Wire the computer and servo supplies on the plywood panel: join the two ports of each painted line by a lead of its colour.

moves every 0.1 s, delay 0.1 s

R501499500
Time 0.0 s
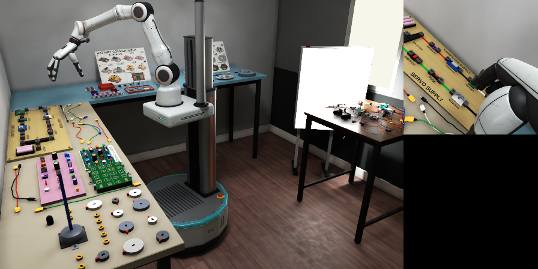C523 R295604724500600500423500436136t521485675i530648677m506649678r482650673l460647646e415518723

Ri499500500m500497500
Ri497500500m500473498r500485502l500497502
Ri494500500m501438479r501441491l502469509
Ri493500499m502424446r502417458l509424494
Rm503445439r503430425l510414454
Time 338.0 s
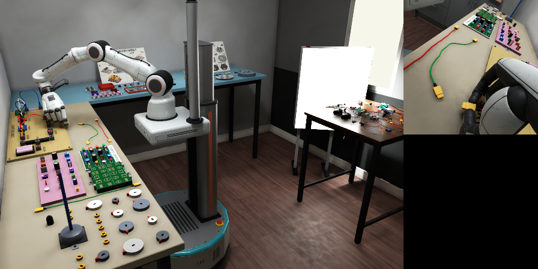C523 R302662675516598507548499413001t524551654i526582656m509564588r485561579l469560572e365561676

R496471486497500506500t501509496i502491496
R495469482494500509500
R494471477492501512500
R493477472490501514500t501511496i501490495
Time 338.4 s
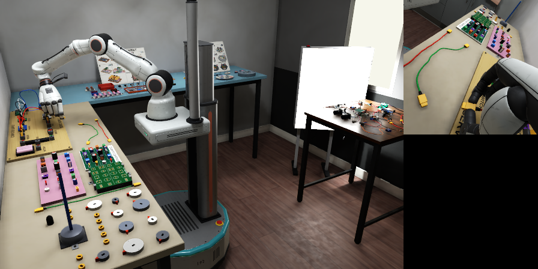C523 R298650667503600500548498412001t524551654i526582657m509564588r485561579l468560572e371550674

R492482469489500515500t502513495i502488494
R491485468489500515500t502514494i503486493
R491487468490501515500t502516493i503485492
R491489467490501515500t503517492i503483491
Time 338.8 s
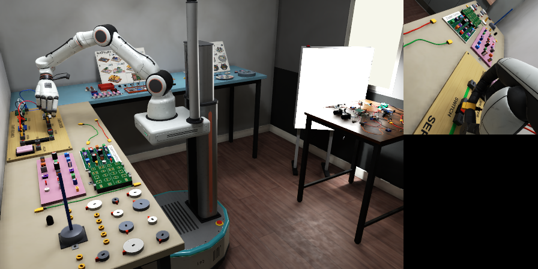C523 R293643653481597484549496413000t524552654i527582657m509564588r485561579l468560572e378540671

R490490466489501515500t502517492
R490491466489500515500
R490493467490500515500
R489494466490501516500
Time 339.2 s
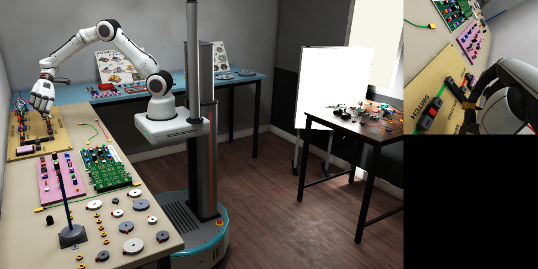C523 R287638635458585469550493413000t524552654i528582657m509564588r485561579l468560572e383535668

R488496465490501516500
R488499466490501516500
R487503465490501516500
R487506466490501516500
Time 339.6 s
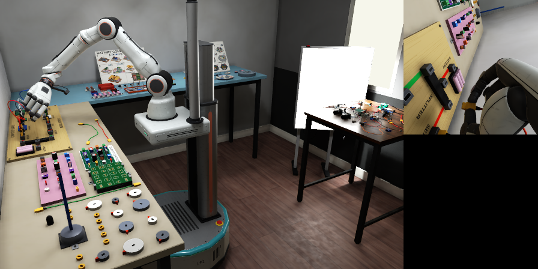C523 R281637621441570460550492414000t524552654i528582657m509564588r485561579l468560572e384534665

R487511466490501516500
R487518468491502515500
R491523478494501512500
R496528488496501508500
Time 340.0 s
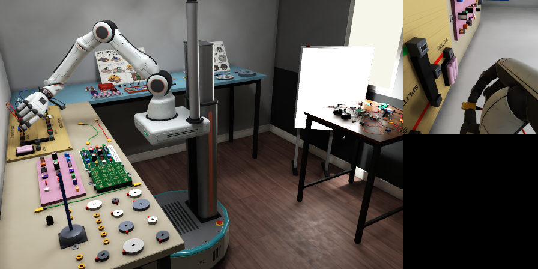C523 R275644607428552454550492414000t524552654i528582657m509564588r485561579l468560572e378539662

R499525495497501505500
R501520498498500503500
R502510500t503516492i501484491
Rt502512495i500488494
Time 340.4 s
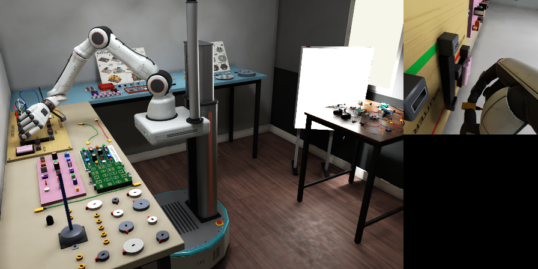C523 R274652606425547453549492413000t524552654i527582656m509564588r485561579l468560572e374544662

R501500500t501508497i500492496m500501499r500501499
Rr500501500
Rm500500501
Rm500499501
R501500500500498500500
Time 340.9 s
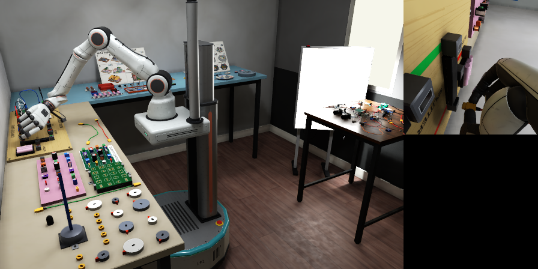C523 R274652606425547453550492414001t524551655i525583657m509564588r486562579l468560572e373544662

R501502500500493499500
R500503501500492499500
R500503501i502491496
R501503501500499500500
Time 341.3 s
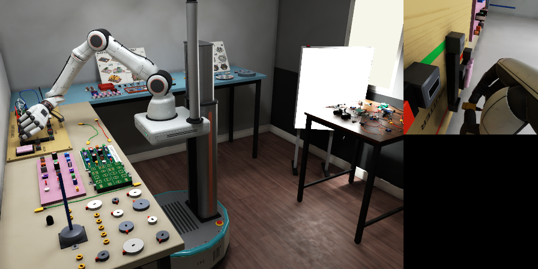C523 R274653606430548447557492418001t524551655i525583657m509564589r486562579l468560572e371548663

R502504500
R501504500
R501502500
Rt502510496i501490495
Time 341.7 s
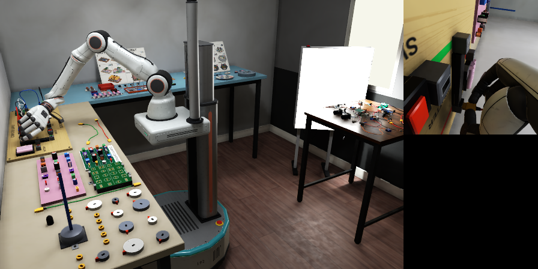C523 R274655606430548447557492418000t523552654i526583657m509564589r486562579l468560572e370549663

Rt503512495i502488494
Rt503513494i503486493
Rt503516492i503484491
R501502500t503517491i503482490
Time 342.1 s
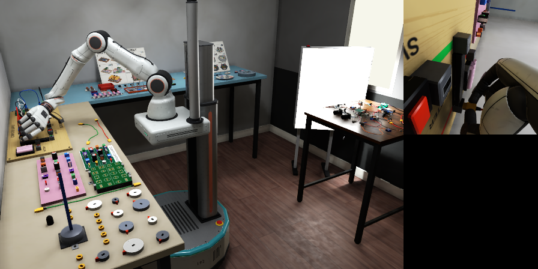C523 R274655606430548447557492418000t523552654i527583657m509564589r486562579l468560572e370549663

R501503501t503517492
R501503501
hold
hold
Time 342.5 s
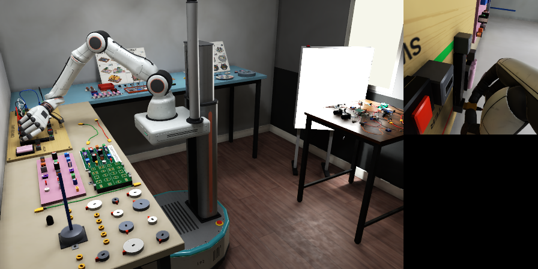C523 R274655606430548447557492418000t523552654i526582656m509564589r486562579l468560572e370549663

R499503500
R499504499
R501504500
R503503502
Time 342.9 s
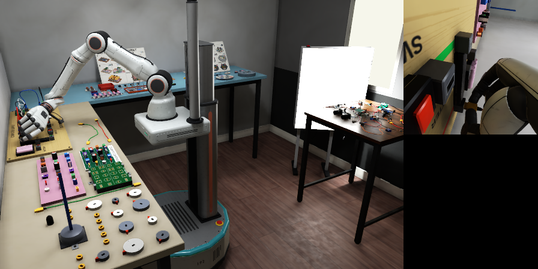C523 R274656606430548447557492418000t522552653i526583656m509564589r486562579l468560572e370549663

R501504501
R499504499
R501503500
R502503501
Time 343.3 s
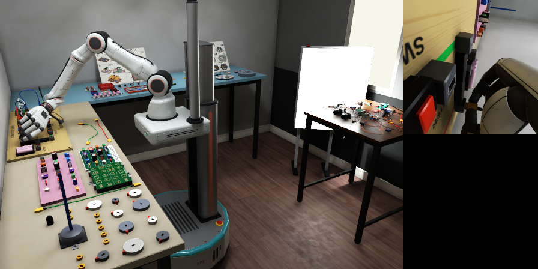C523 R274656606430548447557492418000t522552653i526583656m509564589r486562579l468560572e370549663

R501504500
R499504499
R501504500
R502504501
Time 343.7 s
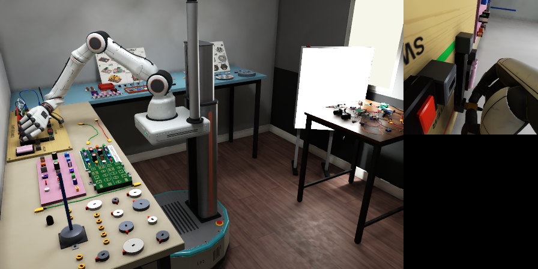C523 R274656606430548447557492418000t522552653i526583656m509564589r486562579l468560572e370549663

hold
R501504500
hold
hold
R499505499
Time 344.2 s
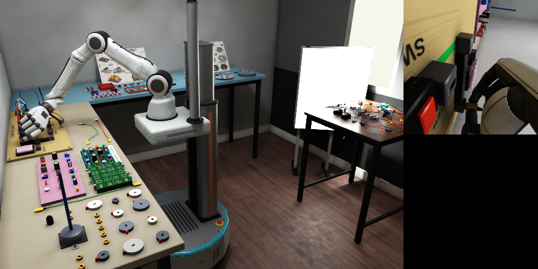C523 R274656606430548447557492418000t522553653i526583656m509564589r486562579l468560572e370549663

hold
R501505500
R503502502
R501502501
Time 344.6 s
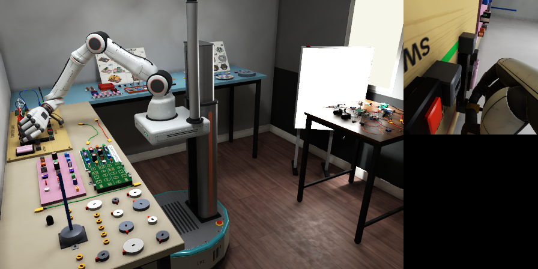C523 R274657606430548447557492418000t522553653i526583657m509564589r486562579l468560572e369550663

R499502499
R500502500
R502503502
R501503501
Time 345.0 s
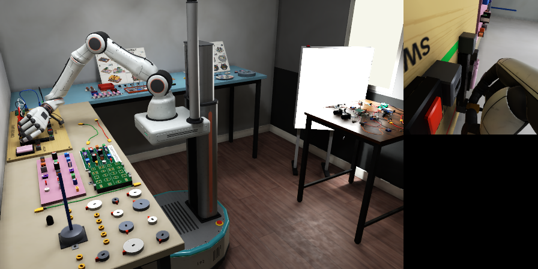C523 R274657606430548447557492418000t522553653i526583657m509564589r486562579l468560572e369550663

R499503499
R501503500
R503503502
R502504501
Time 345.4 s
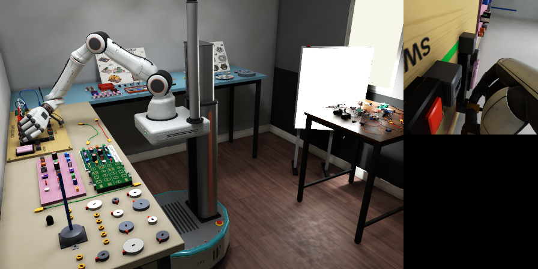C523 R274657606430548447557492418000t522553653i525583657m509564589r486562579l468560572e369550663

R500504500
hold
hold
R501501500i503483491l500500501
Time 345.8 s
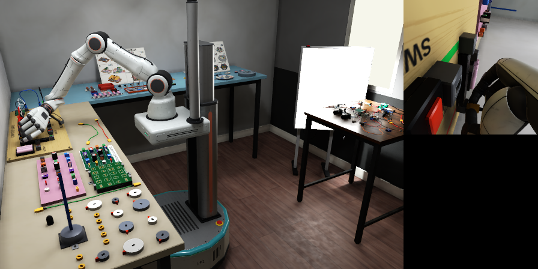C523 R274657606430548447557492418000t522553653i526583656m509564589r486562579l468560572e369550663

R501499500t504512495i503487494m500499504r500499502l501498503
R501499500t503503499i501496498m500497510r500497509l501498504
Rt502497501i500502500m500500511r500498509l502495508
Rt502496501i499502500m499501510r500498506l501498509
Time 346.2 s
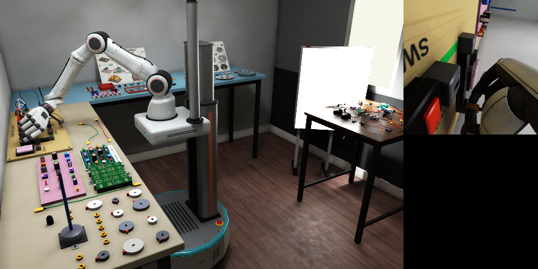C523 R274657606430548447557492418000t523551654i526584657m509562598r486559586l469557577e369550663

Rt502496501i499502500m499500508r500500503l501499507
Rm500499505r500500503l500501504
Ri500500499r500500503
Ri500499499r500500503
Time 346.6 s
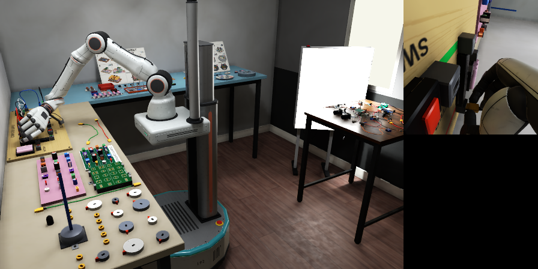C523 R274657606430548447557492418004t523549654i525586657m509561605r486558592l469556584e369550663

Rt502496502i500500499r500499502
R501499500t503496502r500499502
R501497500501500499500t503496502
R501492499502499497500t503496502
R500489498502499496500t500499500
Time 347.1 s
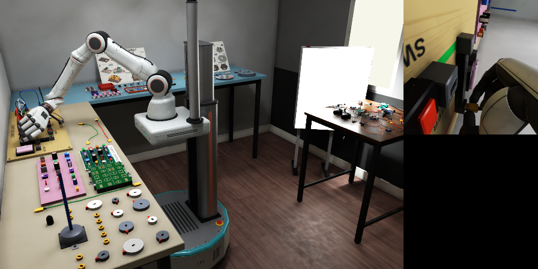C523 R274656606431550447557492418007t526546655i525586656m509562605r486557593l469556584e370549662

R500489498503500496500t499502499
R501491498503500496500t498507499i500496501
R501491498503499496500
R501494499503499496500i500495500
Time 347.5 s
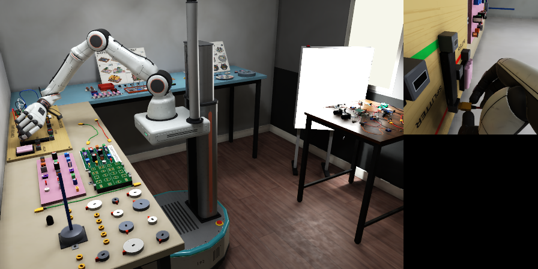C523 R274652605435556449557492418003t525549655i525585657m509562605r486557593l469556584e372546661

Rt500503500i501494500
Ri501494500
R501500502t500500499i500497499
R501501503t501509495i502490494m500500497r500500497l501500498
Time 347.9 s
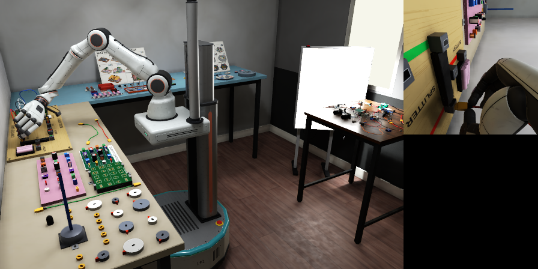C523 R274651605436559450557492418000t524551656i526580658m509562605r486557593l469556584e372546661

R501502502t502516492i503485491m500499495r500500496l501501496
R501503501t502515493i503486492r500500496
R501504500t502516493i503485492m500500495r500500496l501501496
R502506500t502517492i503484491m500500495r500500496l501501497
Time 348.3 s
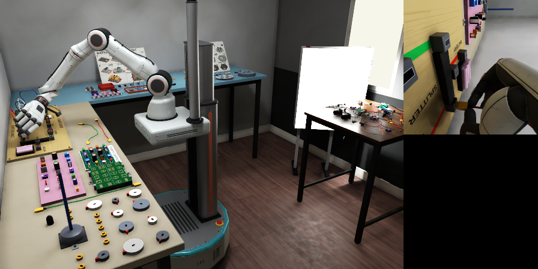C523 R274652606436558450557492418000t524553654i526579657m509561600r486557589l470557580e372546661

R502507500t502518491i503483490r500501496l500501497
R502507500m500500496r500501496l500501497
Rm500500496r500501496l500501497
Rm500500496r500501496l500501497
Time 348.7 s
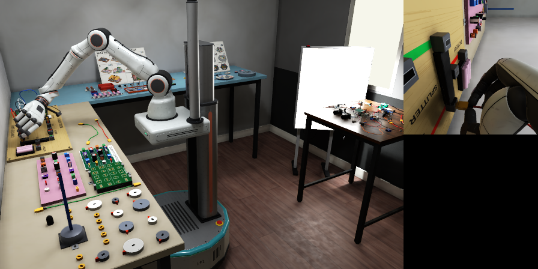C523 R274652606436559450557492418000t524553654i526579657m509561594r486558584l470558576e372546661

Rm500501497r499501497l500501497
hold
Rm500502498r499502498
hold
R503507501
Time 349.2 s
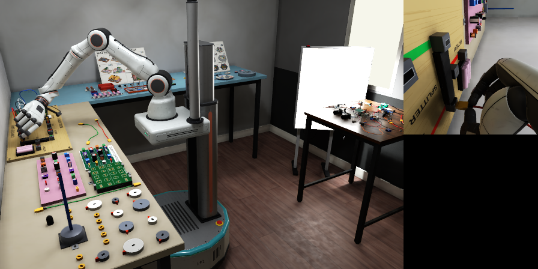C523 R274652606436559450557492418000t524553654i526579657m509563590r485560580l469560573e372546661

R502506502
R500506501
hold
R502507501
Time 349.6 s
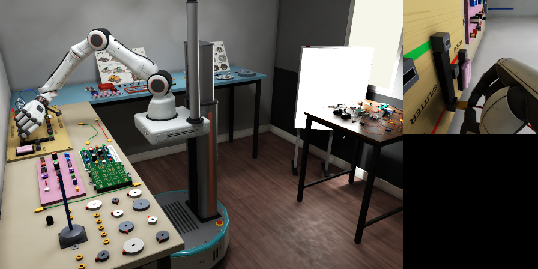C523 R274652606436559450557492418000t525553654i526579656m509563590r485560580l469560573e372546661

R503507501
R501507501
R500508500
R502508501
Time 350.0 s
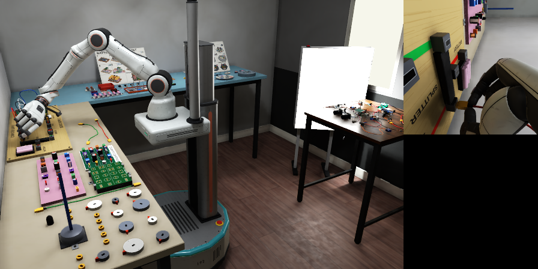C523 R274652606436559450557492418000t525554654i526579656m509563590r485560580l469560573e372546661

hold
R501508500
R501507499
R502507501
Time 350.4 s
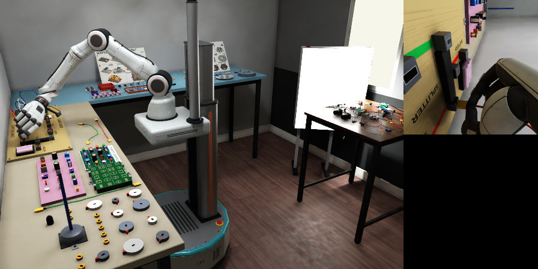C523 R273652606436559450557492418000t524557652i527576654m509563590r485560580l469560573e372547661

hold
hold
R502503500t503512494i502486493
R501501500t502506497i501493497m500499504r500499502l501498503
R501501500t501496501i499504501m500498510r500498506l502496506
